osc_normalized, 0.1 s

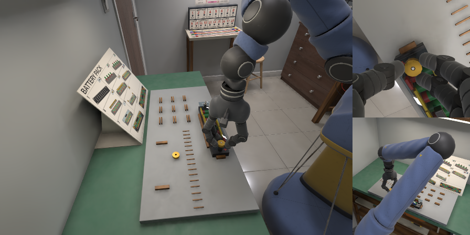R 611 -332 909, 1 0 -100, 48 -87 0, 17, tips 0 -21 177, 15 20 178, -15 18 179. Base. Camera 930 -92 1332, -40 -66 -64, -83 55 -5

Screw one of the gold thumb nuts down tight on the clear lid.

[0.000, 0.000, 0.000, 0.000, 0.000, 0.000, 1.00, 0.000, 0.018, -0.006, 0.000, -0.014, -0.001, 0.000, -0.021, -0.001, 0.000, 0.000, 0.000]
